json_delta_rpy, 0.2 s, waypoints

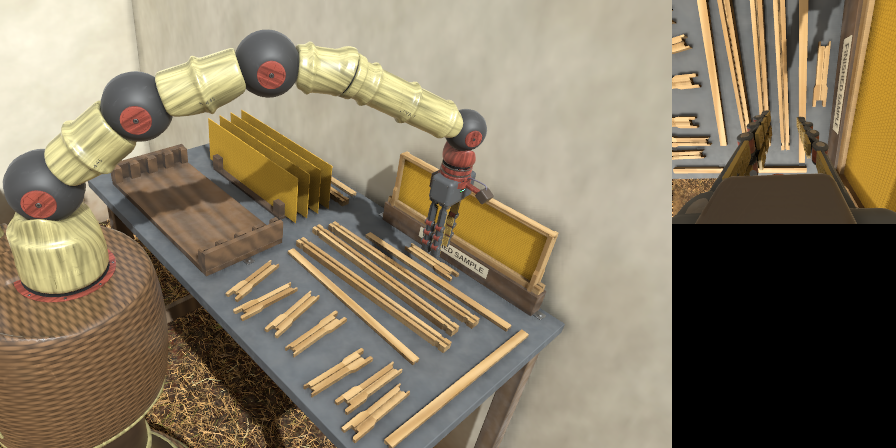R 673 -454 157, 0 0 -100, 100 -8 0, 42. Base. Camera -273 -904 895, 64 51 -58, 66 -74 8

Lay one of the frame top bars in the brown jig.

{"arm": {"position": {"x": 1.6, "y": 28.2, "z": -20.0}, "rotation": {"roll": 0.2, "pitch": 0.4, "yaw": -0.4}}, "base": {"forward": 0.2, "left": 0.3, "turn_left": 0.0}}
